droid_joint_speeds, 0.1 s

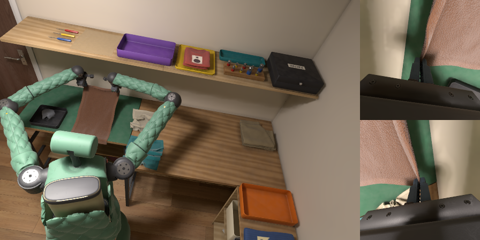R joints 125 46 -118 105 89 -76 -13, 831 -262 217, 38 -14 -91, 86 -31 41, 4. L joints 100 25 -87 86 83 -80 -48, 921 -13 219, 38 -14 -91, -86 31 -40, 4. Torso joints 478. Base. Camera -694 -215 1547, 63 -27 -73, -24 -96 15

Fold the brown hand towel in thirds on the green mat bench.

[-0.18, -0.08, -0.05, -0.24, 0.05, 0.12, -0.16, 0.99, -0.11, -0.17, -0.06, -0.31, 0.02, 0.03, -0.16, 0.98, 0.000, 0.000, 0.000, 0.00]
